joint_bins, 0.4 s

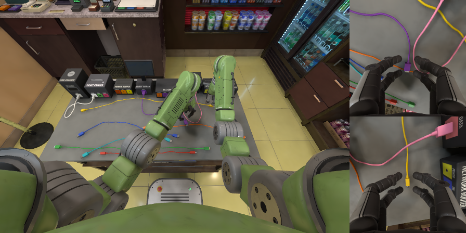R joints 3 25 31 61 113 158 123, 602 -220 56, 0 2 -100, 97 -24 0, 22, tips 18 -19 146, 18 19 146, -18 19 147, -18 -19 146. L joints -32 1 84 19 133 128 -77, 493 -56 57, 2 1 -100, 45 -89 0, 25, tips 18 21 147, 18 -20 146, -18 -20 146, -18 20 146. Torso joints 648. Base. Head 0 58. Camera 103 -1 668, 53 0 -85, 0 -100 0

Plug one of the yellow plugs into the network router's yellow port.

128 128 128 128 128 128 128 44 128 128 128 128 128 128 128 128 128 128 128 128 125 130 128 125 129 126 112 51 128 128 128 128 128 128 128 128 128 128 128 128 128 128 128 128 128 128
